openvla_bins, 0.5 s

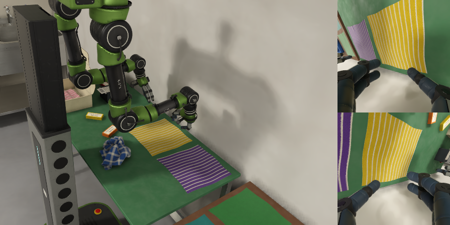R 54 54 1643, -39 35 85, -65 -76 2, 48, tips 0 -33 146, 12 32 147, -12 32 147. L -115 -78 1831, 37 93 2, -24 8 97, 47, tips 0 33 146, 12 -32 147, -12 -32 147. Base. Camera 1071, 9 -85 -52

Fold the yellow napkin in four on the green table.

124 136 132 116 173 184 96 128 128 128 128 128 128 128 128 128 125 137 130 112 62 104 96 128 128 128 128 128 128 128 128 128 128 128 128
